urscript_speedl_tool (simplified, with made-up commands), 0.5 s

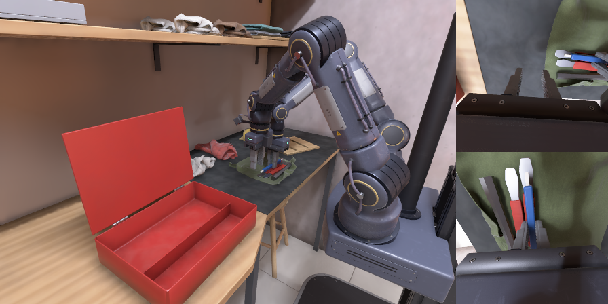R 195 445 972, 0 100 0, -75 0 66, 12. L 114 383 840, 0 100 0, 63 0 77, 34. Base. Camera 471, 1 38 93, 100 -2 0

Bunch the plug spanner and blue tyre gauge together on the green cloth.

right: speedl(in_tool([0.000, 0.000, 0.005, 0.01, 0.00, 0.01]), a=5)
right: rq_move(229)
left: speedl(in_tool([0.000, 0.000, 0.000, 0.00, 0.00, 0.00]), a=5)
left: rq_move(176)
set_base([0.000, 0.000, 0.000])
